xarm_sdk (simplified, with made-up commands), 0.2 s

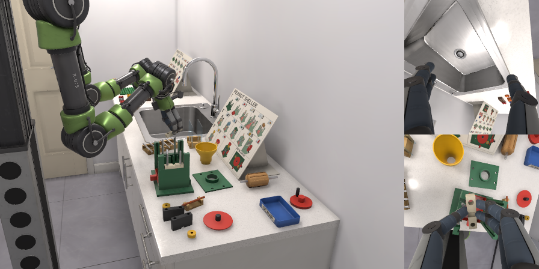R 436 -6 209, 32 -13 -94, 25 -95 21, 10, tips 0 -14 144, 12 13 146, -12 13 147. L 433 520 149, 32 27 -91, -76 65 -7, 126, tips 0 75 145, 12 -74 147, -12 -74 147. Base. Camera 124 -1182 709, 31 86 -39, 94 -33 3
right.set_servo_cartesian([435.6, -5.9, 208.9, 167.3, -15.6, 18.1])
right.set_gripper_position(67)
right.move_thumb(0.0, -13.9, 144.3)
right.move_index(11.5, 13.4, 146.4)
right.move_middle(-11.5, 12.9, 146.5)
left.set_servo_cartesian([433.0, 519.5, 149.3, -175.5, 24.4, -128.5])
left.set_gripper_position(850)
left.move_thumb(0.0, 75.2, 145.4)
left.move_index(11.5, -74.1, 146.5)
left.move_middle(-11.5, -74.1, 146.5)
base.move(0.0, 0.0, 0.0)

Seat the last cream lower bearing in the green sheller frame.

right.set_servo_cartesian([424.6, 6.9, 202.7, 175.2, -3.9, -0.4])
right.set_gripper_position(0)
right.move_thumb(0.0, 5.8, 134.8)
right.move_index(11.5, -1.7, 140.2)
right.move_middle(-11.5, -3.5, 139.1)
base.move(0.1, 0.0, 0.0)
